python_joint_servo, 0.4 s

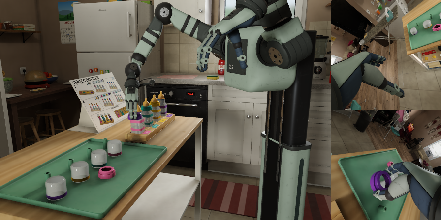R joints 126 15 -9 100 -38 -20 -77, 485 -191 150, 1 0 -100, 27 96 0, 51, tips 13 10 104, 20 73 105, 5 73 105, -8 35 47. L joints 153 -8 -77 119 -69 -18 -22, 386 409 394, 0 0 -100, -100 0 0, 81, tips 13 10 103, 18 -89 104, 3 -90 105, -11 -90 102. Torso joints 791. Base. Camera 667 977 442, -25 -94 -23, -96 26 -1
right.servo_j([2.201, 0.268, -0.156, 1.749, -0.671, -0.355, -1.339])
right.gripper.move(0.051)
right.move_thumb(0.013, 0.010, 0.104)
right.move_index(0.020, 0.073, 0.105)
right.move_middle(0.005, 0.073, 0.105)
right.move_ring(-0.008, 0.035, 0.047)
left.servo_j([2.672, -0.133, -1.341, 2.077, -1.207, -0.314, -0.377])
left.gripper.move(0.081)
left.move_thumb(0.013, 0.010, 0.103)
left.move_index(0.018, -0.089, 0.104)
left.move_middle(0.003, -0.090, 0.105)
left.move_ring(-0.011, -0.090, 0.102)
torso.move(0.791)
base.move(0.000, 0.000, 0.000)

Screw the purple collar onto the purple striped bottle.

right.servo_j([2.421, 0.384, -0.386, 1.874, -0.723, -0.511, -1.455])
right.gripper.move(0.036)
right.move_thumb(0.014, 0.032, 0.101)
right.move_index(0.019, 0.062, 0.104)
right.move_middle(0.005, 0.061, 0.103)
right.move_ring(-0.008, 0.036, 0.047)
left.servo_j([2.671, -0.134, -1.341, 2.076, -1.206, -0.314, -0.376])
